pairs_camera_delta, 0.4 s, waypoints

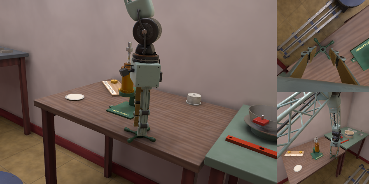R 6 121 889, -7 95 31, -19 -32 93, 62. Camera 1198, 7 -95 -31

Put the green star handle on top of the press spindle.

position x=-1 y=+20 z=+6 rotation rx=-0.2 ry=+0.6 rz=-0.2 grip=-28
